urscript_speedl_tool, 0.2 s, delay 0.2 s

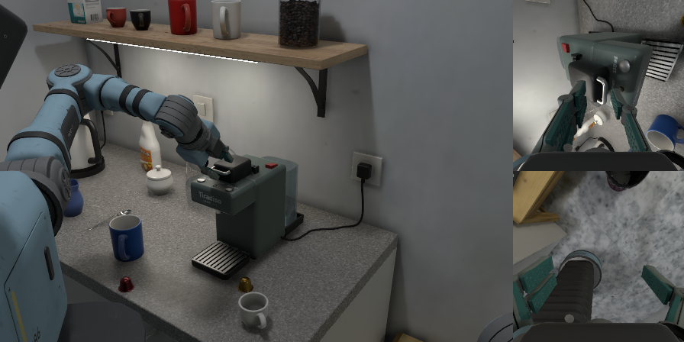R 232 548 310, 0 100 0, 16 0 -99, 120. L -90 424 984, 25 71 66, -41 69 -59, 37. Camera 698, 0 41 91, 100 1 0

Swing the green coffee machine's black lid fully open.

speedl(in_tool([0.000, 0.000, 0.000, 0.00, 0.00, 0.00]), a=5) # right
rq_move(0) # right
speedl(in_tool([-0.012, -0.103, -0.041, -0.19, 0.02, 0.01]), a=5) # left
rq_move(176) # left
